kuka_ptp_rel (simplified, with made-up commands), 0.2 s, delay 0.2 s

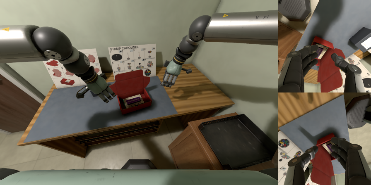R joints 127 35 -123 99 -60 30 -18, 575 -162 224, 7 23 -97, -99 12 -4, 35, tips 0 -27 145, 23 26 147, 0 26 147, -23 26 147. L joints 128 49 -111 129 -71 12 34, 468 179 220, 23 -13 -97, 72 69 8, 36, tips 0 27 145, 23 -26 146, 0 -26 146, -23 -26 146. Torso joints 736. Base. Head 0 48. Camera 133 1 611, 67 0 -75, 0 -100 0

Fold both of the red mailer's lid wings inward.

R: PTP_REL {A1 -1.77, A2 -4.20, A3 0.80, A4 -5.13, A5 2.65, A6 -0.43, A7 -3.48}
R: GRIP(36.1)
L: PTP_REL {A1 -1.22, A2 -1.99, A3 -0.29, A4 -4.78, A5 0.82, A6 -2.31, A7 -6.82}
